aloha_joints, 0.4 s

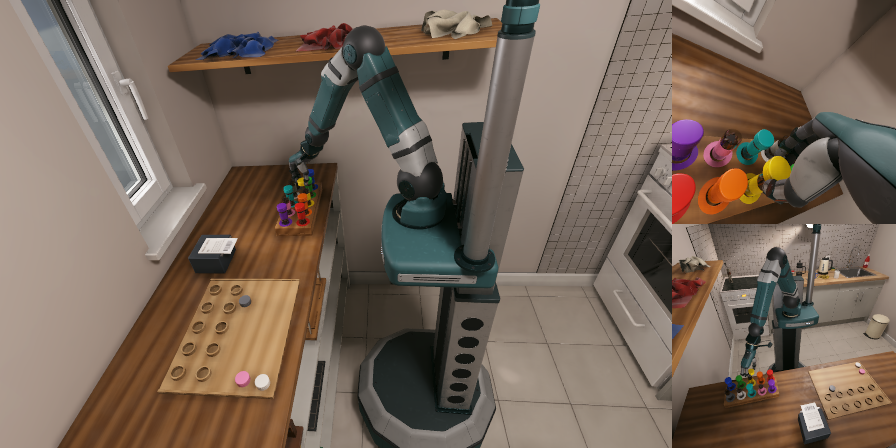R joints 39 24 123 -4 0, 465 -312 158, 0 1 -100, 77 -64 -1, 29, tips 15 23 124, 22 67 126, 4 67 125. Torso joints 727. Base. Camera 118 817 870, 16 -76 -62, -99 -13 -10
[0.685, 0.426, 2.141, -0.066, 0.005, 0.30, 0.015, 0.023, 0.124, 0.022, 0.067, 0.126, 0.004, 0.067, 0.125, 0.727, 0.000, 0.000, 0.000]

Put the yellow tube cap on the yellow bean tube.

[0.710, 0.476, 2.118, -0.097, -0.005, 0.15, 0.016, 0.031, 0.122, 0.021, 0.060, 0.124, 0.004, 0.065, 0.125, 0.727, 0.000, 0.000, 0.000]
